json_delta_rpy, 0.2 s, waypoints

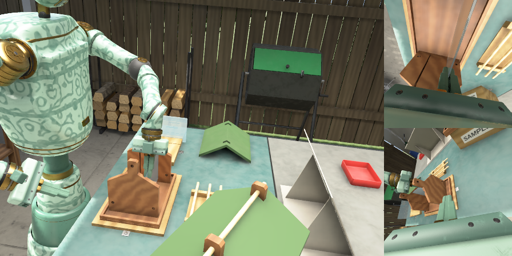R 266 -406 1055, 74 40 -54, 7 -84 -54, 0. L 439 -179 997, 0 -31 -95, 100 0 0, 2. Base. Camera 672 -1056 1608, -10 90 -43, 99 14 6

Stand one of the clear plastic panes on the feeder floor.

{"right": {"position": {"x": -0.2, "y": 0.3, "z": 0.2}}, "left": {"position": {"x": 0.1, "y": 0.6, "z": -0.5}, "grip": 0.25}, "base": {"forward": 0.0, "left": -0.2, "turn_left": 0.0}}
